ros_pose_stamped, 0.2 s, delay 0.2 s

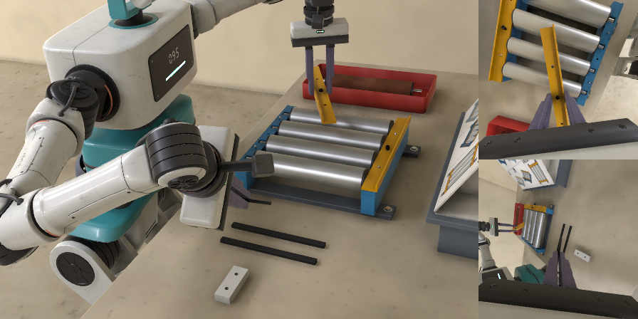R 400 -346 235, 0 71 -71, 0 -71 -71, 5. L 394 269 143, 1 0 -100, -95 -32 -1, 32. Base. Camera 677 -1054 755, -31 80 -51, 95 32 -8
right_pose: {position: {x: 0.4001, y: -0.3456, z: 0.2354}, orientation: {x: -0.924, y: -0.002, z: 0.000, w: 0.382}}
right_gripper: {position: 0.0047}
left_pose: {position: {x: 0.3942, y: 0.2691, z: 0.1428}, orientation: {x: -0.812, y: 0.583, z: -0.002, w: 0.003}}
left_gripper: {position: 0.0316}
base: {forward: 0.0000, left: 0.0000, turn_left: 0.000}

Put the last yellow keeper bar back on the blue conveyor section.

right_pose: {position: {x: 0.3999, y: -0.3458, z: 0.2354}, orientation: {x: -0.924, y: -0.002, z: -0.001, w: 0.382}}
right_gripper: {position: 0.0004}
left_pose: {position: {x: 0.3440, y: 0.2106, z: 0.1410}, orientation: {x: -0.683, y: 0.731, z: 0.001, w: 0.003}}
left_gripper: {position: 0.0003}
base: {forward: -0.0001, left: 0.0000, turn_left: 0.000}
